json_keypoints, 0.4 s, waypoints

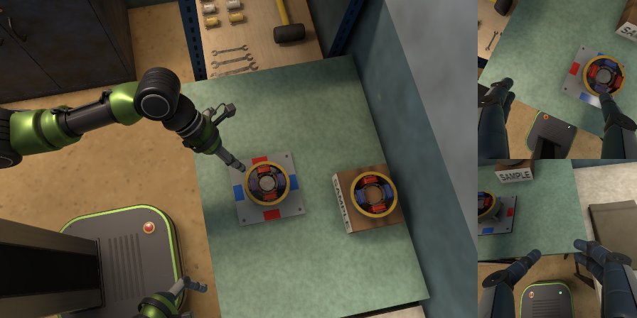R 388 -164 131, 64 0 -77, 0 -100 0, 50, tips 0 -34 146, 12 33 147, -12 33 147. L 495 179 145, 37 13 -92, 33 -94 -1, 126, tips 0 75 146, 12 -74 146, -12 -74 147. Base. Camera 468 -118 982, 6 28 -96, 98 -20 0
{"right": {"points": [310.7, -164.3, 223.1, 387.6, -129.5, 131.0, 387.7, -199.4, 131.1], "thumb": [0.0, -33.9, 145.6], "index": [11.5, 33.0, 146.9], "middle": [-11.5, 33.2, 146.7]}, "left": {"points": [451.1, 162.5, 255.7, 519.3, 109.7, 144.8, 471.4, 247.7, 145.9], "thumb": [0.0, 75.2, 145.6], "index": [11.5, -74.3, 146.5], "middle": [-11.5, -73.8, 146.7]}, "base": [0.0, 0.0, 0.000]}

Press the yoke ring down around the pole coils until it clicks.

{"done": true}
